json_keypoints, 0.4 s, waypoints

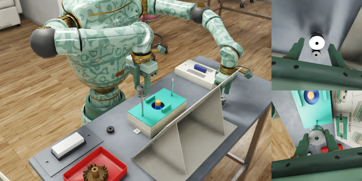R 482 -174 999, 0 1 -100, 100 0 0, 39. L 636 181 852, 0 0 -100, -1 -100 0, 62. Base. Camera 1017 -725 1536, -59 57 -58, 71 70 -3
{"right": {"points": [482.0, -175.6, 1118.9, 452.6, -174.4, 998.9, 511.6, -174.5, 998.9]}, "left": {"points": [635.7, 181.3, 972.2, 635.6, 139.7, 852.3, 636.5, 222.1, 852.1]}, "base": [0.0, 0.0, 0.000]}

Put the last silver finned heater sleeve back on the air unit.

{"right": {"points": [482.6, -175.6, 1118.9, 458.1, -174.4, 998.9, 507.1, -174.5, 998.9]}, "left": {"points": [636.2, 181.2, 950.0, 636.2, 139.7, 830.1, 637.1, 222.1, 829.9]}, "base": [0.1, 0.0, 0.000]}
